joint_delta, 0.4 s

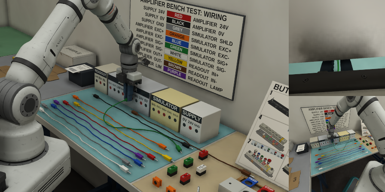R joints 10 44 91 0 45 18, 640 -101 58, -2 0 -100, -46 -89 1, 11. Torso joints 539. Base. Camera -719 -658 700, 86 31 -40, 35 -94 4

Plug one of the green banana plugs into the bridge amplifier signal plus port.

R502507486499500499489 B500500500
